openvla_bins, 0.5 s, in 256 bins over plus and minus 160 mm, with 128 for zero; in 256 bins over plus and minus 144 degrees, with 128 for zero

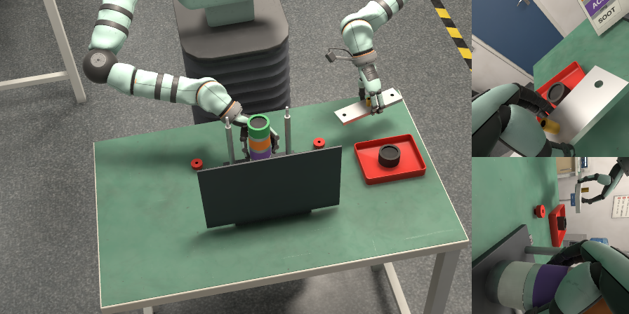R 65 -14 1883, 22 96 18, 98 -22 -1, 57, tips 11 3 104, 18 73 105, 3 72 105. L 354 -139 1925, 8 66 74, -43 -65 63, 42, tips 13 -11 105, 17 -66 105, 3 -67 105. Base. Camera 1479, -8 -66 -75

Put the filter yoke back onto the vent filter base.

122 102 149 128 128 128 225 129 126 128 128 131 128 128 132 128 87 90 52 129 134 135 88 128 128 128 128 128 128 128 128 128 128 128 128
